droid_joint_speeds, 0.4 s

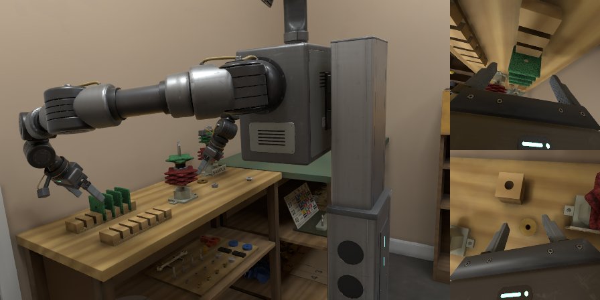R joints 90 44 -115 111 -39 -32 -54, 587 -242 59, 54 19 -82, 33 -95 0, 68. L joints 86 35 -99 54 -65 40 24, 639 275 96, -2 -62 -79, 100 -3 0, 110. Torso joints 720. Base. Camera -313 910 418, 55 -82 -19, -84 -55 -6

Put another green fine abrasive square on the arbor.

[0.00, 0.00, 0.00, -0.01, 0.00, 0.00, 0.00, 0.38, -0.12, -0.06, 0.01, -0.07, 0.10, -0.03, -0.01, 0.00, 0.000, 0.000, 0.000, 0.000]
